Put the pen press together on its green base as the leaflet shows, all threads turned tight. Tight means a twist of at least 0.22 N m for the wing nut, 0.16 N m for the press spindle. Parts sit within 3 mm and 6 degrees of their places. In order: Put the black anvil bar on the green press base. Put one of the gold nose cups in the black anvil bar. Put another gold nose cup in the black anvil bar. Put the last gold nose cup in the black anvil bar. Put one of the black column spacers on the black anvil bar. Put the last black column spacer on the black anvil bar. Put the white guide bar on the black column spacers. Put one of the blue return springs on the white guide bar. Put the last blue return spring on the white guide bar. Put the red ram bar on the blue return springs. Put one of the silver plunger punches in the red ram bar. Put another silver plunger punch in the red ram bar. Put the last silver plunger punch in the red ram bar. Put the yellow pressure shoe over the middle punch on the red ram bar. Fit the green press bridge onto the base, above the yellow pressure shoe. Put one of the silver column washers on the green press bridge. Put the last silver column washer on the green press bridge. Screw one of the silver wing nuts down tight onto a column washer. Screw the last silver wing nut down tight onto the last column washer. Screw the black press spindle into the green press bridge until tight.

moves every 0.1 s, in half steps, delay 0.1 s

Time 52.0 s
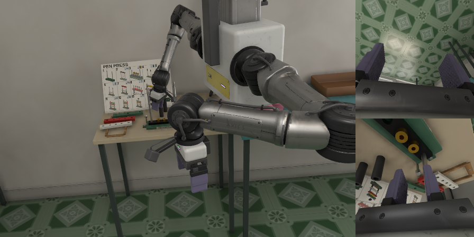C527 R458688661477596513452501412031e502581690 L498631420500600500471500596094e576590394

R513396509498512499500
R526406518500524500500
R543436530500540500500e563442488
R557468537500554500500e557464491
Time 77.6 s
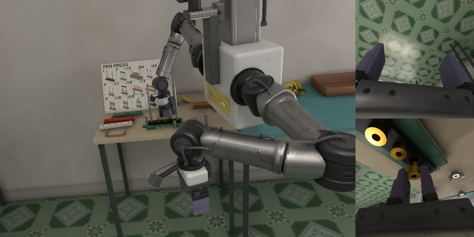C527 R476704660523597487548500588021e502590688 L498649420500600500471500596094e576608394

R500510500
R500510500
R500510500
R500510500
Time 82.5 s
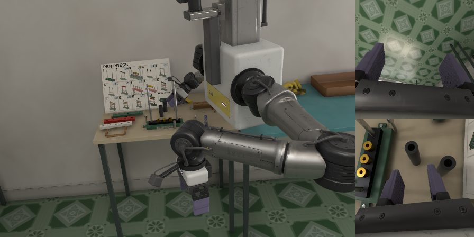C527 R470701692424561478472500596042e569631677 L498649420500600500471500596094e576608394

R463516489
R467514489
R471510491
R474508493
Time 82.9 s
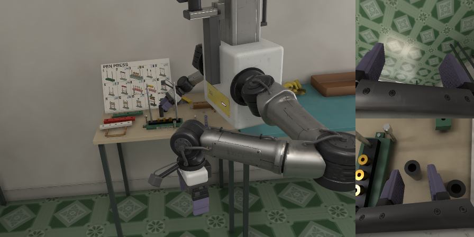C527 R462705690424561478472500596042e563633680 L498649420500600500471500596094e576608394

R486504497
R495502497
hold
R500500500500500500460
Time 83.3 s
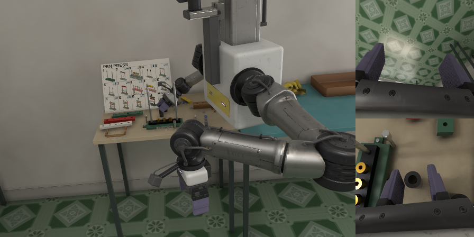C527 R459705689424562478472500596042e561633680 L498649420500600500471500596094e576608394

R500500500500500500460
R500500500500500500460
R502500501500500500460
hold
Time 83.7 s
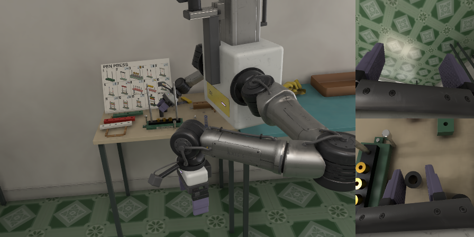C527 R459705689424562478472500596027e561633680 L498649420500600500471500596094e576608394

R500500500
hold
hold
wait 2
R499466497500494500500
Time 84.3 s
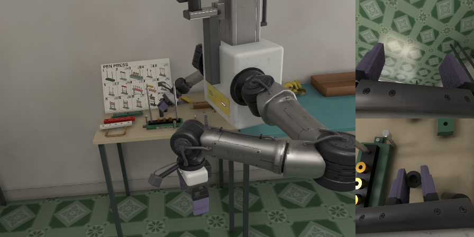C527 R459705689424562478472500596022e561633680 L498649420500600500471500596094e576608394

R497430494500488500500
R489410483500470500500e493444517
R483408473500452500500
R480408465500442500500
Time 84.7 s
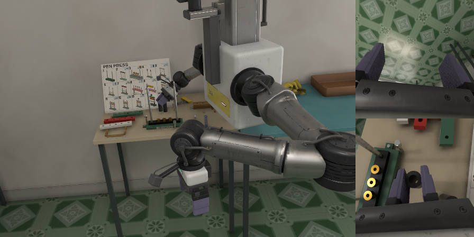C527 R458691686429562467458500591022e560623683 L498649420500600500471500596094e576608394

R481408463498440499500
R482408466497440501500
R483408468499440502500
R484408467500440500500
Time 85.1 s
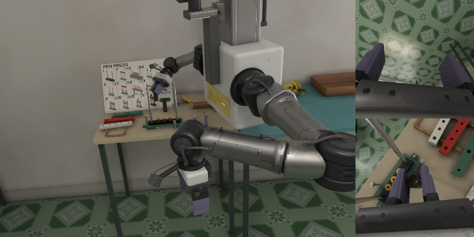C527 R454672679449562440424500565022e552618687 L498649420500600500471500596094e576608394

R484408467498438499500
R483408468497438501500
R485410469499440502500
R486414467500440500500
